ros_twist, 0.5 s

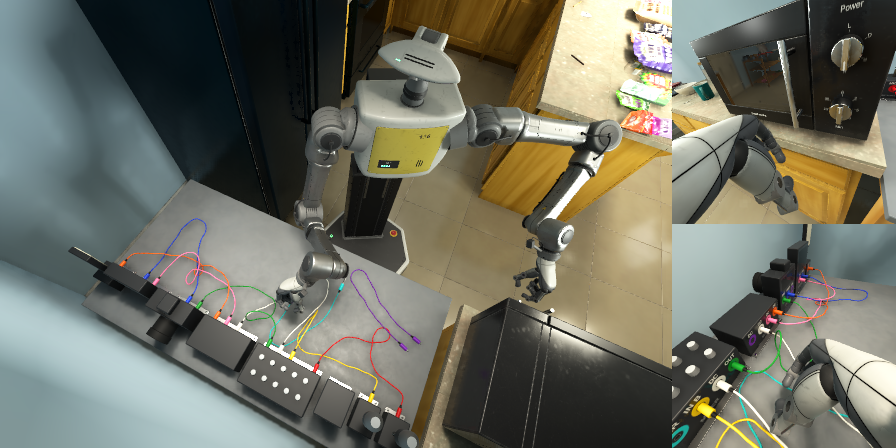R 523 -384 104, 56 5 -83, -37 -87 -31, 9, tips 17 33 122, 18 69 123, 7 47 80, -11 43 71. L 513 403 162, 10 -36 -93, -97 -26 0, 10, tips 17 -32 123, 18 -70 124, 7 -47 81, -11 -43 71. Base. Camera 795 -294 1229, -47 7 -88, 7 100 4

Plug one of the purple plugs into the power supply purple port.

right_twist: {linear: {x: 0.043, y: 0.260, z: -0.006}, angular: {x: -0.19, y: 0.03, z: 0.71}}
right_gripper: {position: 0.009}
right_thumb: {thumb_x: 0.000, thumb_y: 0.000, thumb_z: 0.000}
right_index: {index_x: 0.000, index_y: 0.000, index_z: 0.000}
right_middle: {middle_x: 0.000, middle_y: 0.000, middle_z: 0.000}
right_ring: {ring_x: 0.000, ring_y: 0.000, ring_z: 0.000}
left_twist: {linear: {x: 0.000, y: 0.001, z: 0.000}, angular: {x: 0.00, y: 0.00, z: 0.00}}
left_gripper: {position: 0.011}
left_thumb: {thumb_x: 0.000, thumb_y: 0.000, thumb_z: 0.000}
left_index: {index_x: 0.000, index_y: 0.000, index_z: 0.000}
left_middle: {middle_x: 0.000, middle_y: 0.000, middle_z: 0.000}
left_ring: {ring_x: 0.000, ring_y: 0.000, ring_z: 0.000}
cmd_vel: {linear: {x: 0.000, y: 0.000}, angular: {z: 0.000}}
